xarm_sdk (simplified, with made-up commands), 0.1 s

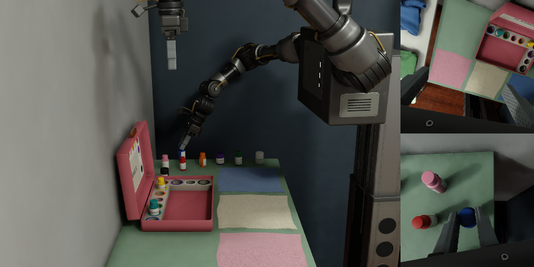R 568 -464 81, 51 7 -86, 14 -99 0, 24. L 588 236 557, 0 0 -100, 0 -100 0, 110. Camera 575 1427 723, -5 -95 -30, -100 6 -2
right.set_servo_cartesian([568.1, -464.5, 81.4, -179.7, -30.9, 7.7])
right.set_gripper_position(189)
left.set_servo_cartesian([587.7, 236.1, 556.5, -180.0, 0.0, 0.0])
left.set_gripper_position(850)

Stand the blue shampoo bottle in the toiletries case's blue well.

right.set_servo_cartesian([568.0, -463.2, 113.1, -179.8, -30.9, 7.8])
right.set_gripper_position(168)
left.set_servo_cartesian([587.2, 236.5, 556.7, -180.0, 0.0, 0.0])
